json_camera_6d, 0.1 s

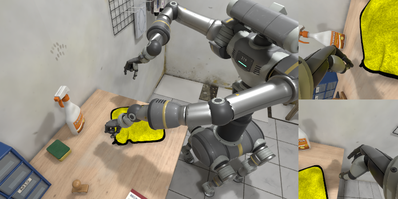R -105 -132 970, -26 87 41, -77 -44 45, 33, tips 12 8 105, 12 71 105, 5 36 63, -8 34 55, -18 33 50. L -170 171 836, -25 90 37, 81 40 -42, 0, tips 8 -41 101, 17 -36 103, 5 -37 60, -8 -34 54, -18 -33 49. Camera 1653, -1 -71 -71
{"right": {"position": [-0.105, -0.132, 0.970], "rotation": [-0.580, 0.203, -0.789, -0.773, -0.443, 0.454], "gripper": 0.033, "thumb": [0.012, 0.008, 0.105], "index": [0.012, 0.071, 0.105], "middle": [0.005, 0.036, 0.063], "ring": [-0.008, 0.034, 0.055], "little": [-0.018, 0.033, 0.050]}, "left": {"position": [-0.170, 0.171, 0.836], "rotation": [0.523, -0.193, 0.830, 0.814, 0.401, -0.419], "gripper": 0.000, "thumb": [0.008, -0.041, 0.101], "index": [0.017, -0.036, 0.103], "middle": [0.005, -0.037, 0.060], "ring": [-0.008, -0.034, 0.054], "little": [-0.018, -0.033, 0.049]}}

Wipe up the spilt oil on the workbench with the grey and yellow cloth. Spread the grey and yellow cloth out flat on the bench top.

{"right": {"position": [-0.105, -0.132, 0.970], "rotation": [-0.580, 0.204, -0.789, -0.773, -0.442, 0.455], "gripper": 0.033, "thumb": [0.012, 0.009, 0.105], "index": [0.012, 0.071, 0.105], "middle": [0.005, 0.036, 0.063], "ring": [-0.008, 0.034, 0.056], "little": [-0.018, 0.032, 0.050]}, "left": {"position": [-0.169, 0.171, 0.836], "rotation": [0.523, -0.194, 0.830, 0.815, 0.401, -0.419], "gripper": 0.000, "thumb": [0.010, -0.039, 0.102], "index": [0.018, -0.040, 0.104], "middle": [0.005, -0.037, 0.059], "ring": [-0.008, -0.034, 0.053], "little": [-0.018, -0.033, 0.048]}}
